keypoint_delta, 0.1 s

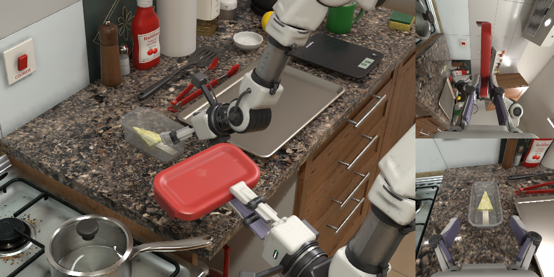R -39 878 1234, -64 55 54, 65 0 76, 96. L 67 706 808, -63 -19 75, 12 -98 -15, 15. Camera 971, 1 59 81, 100 -2 0

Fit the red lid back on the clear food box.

R500505501497501496503501503 L500500500498515502502485497
